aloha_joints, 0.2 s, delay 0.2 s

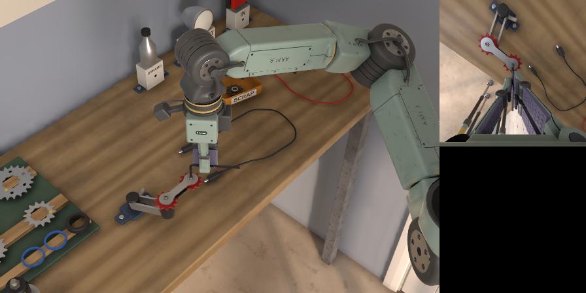R joints 60 108 -70 104 -67 104 31, 672 -30 126, 0 0 -100, 33 -95 0, 3. Torso joints 548. Camera 360 633 940, 27 -63 -72, -92 -39 0
[1.041, 1.893, -1.222, 1.808, -1.166, 1.813, 0.542, 0.02, 0.548]

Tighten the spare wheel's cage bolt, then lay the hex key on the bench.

[1.043, 1.940, -1.256, 1.816, -1.130, 1.769, 0.844, 0.00, 0.548]
